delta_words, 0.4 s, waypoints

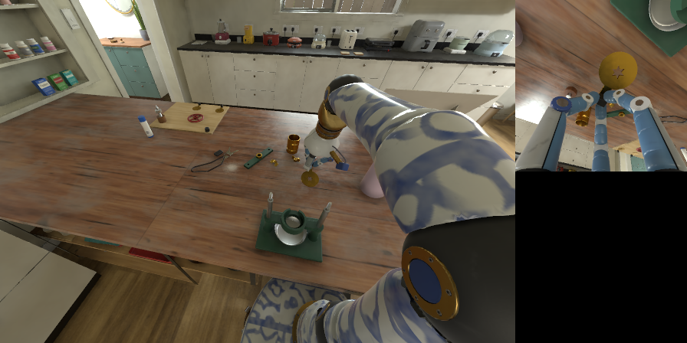R 174 386 415, 1 97 25, -99 -3 15, 9, tips 0 -11 146, 12 6 146, -11 6 146. Base. Head 11 46. Camera 556, 0 72 70, 100 0 0

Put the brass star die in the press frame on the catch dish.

R left 50 down 12 near 94 tipnear 16 cw 4 tipleft 2 close 9t500509495i485494491m514494492 B500500500
